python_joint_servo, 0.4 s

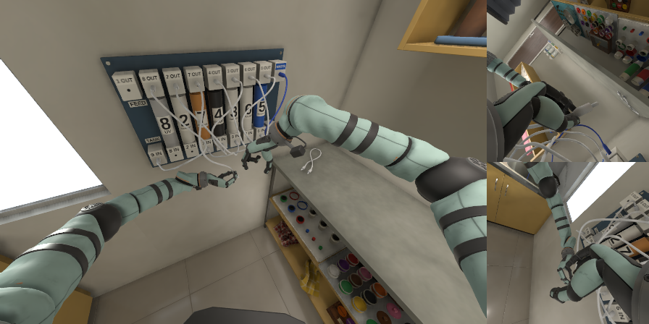R joints 80 44 -56 97 118 -79 13, 456 -6 1178, -1 1 -100, 21 98 0, 31, tips 13 9 104, 13 69 105, 5 36 62. L joints 53 38 -64 56 -22 61 -40, 594 83 1016, 77 -64 -3, 64 77 1, 5, tips 12 -27 104, 18 -47 105, 4 -42 105. Torso joints 360. Base. Head 4 38. Camera 95 6 1501, 77 5 -64, 7 -100 0
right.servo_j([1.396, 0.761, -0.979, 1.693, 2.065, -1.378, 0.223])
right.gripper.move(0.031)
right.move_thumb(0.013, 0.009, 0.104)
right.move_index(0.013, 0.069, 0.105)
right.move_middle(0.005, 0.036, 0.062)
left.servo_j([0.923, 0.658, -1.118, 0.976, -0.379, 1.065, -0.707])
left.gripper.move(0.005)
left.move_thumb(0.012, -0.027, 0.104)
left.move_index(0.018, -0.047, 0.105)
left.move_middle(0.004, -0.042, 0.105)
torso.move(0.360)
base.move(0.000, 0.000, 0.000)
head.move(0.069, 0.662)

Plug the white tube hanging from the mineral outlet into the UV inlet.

right.move_thumb(0.013, 0.009, 0.105)
right.move_middle(0.005, 0.036, 0.061)
left.gripper.move(0.000)
left.move_thumb(0.013, -0.037, 0.102)
left.move_index(0.017, -0.041, 0.103)
left.move_middle(0.004, -0.040, 0.104)
